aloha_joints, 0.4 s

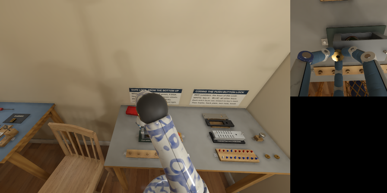R joints -36 43 -19 97 19 43 131, 519 185 87, 1 -1 -100, -54 -84 0, 19, tips 0 -18 146, 13 7 146, -16 9 146. Torso joints 570. Base. Camera 26 154 804, 77 3 -64, 4 -100 0
[-0.634, 0.759, -0.338, 1.686, 0.327, 0.749, 2.279, 0.13, 0.000, -0.018, 0.146, 0.013, 0.007, 0.146, -0.016, 0.009, 0.146, 0.570, 0.000, 0.000, 0.000]

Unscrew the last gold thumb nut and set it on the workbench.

[-0.467, 0.721, -0.112, 1.707, 0.114, 0.700, 1.509, 0.02, 0.000, 0.000, 0.137, -0.008, -0.004, 0.131, 0.007, -0.004, 0.131, 0.570, 0.000, 0.000, 0.000]
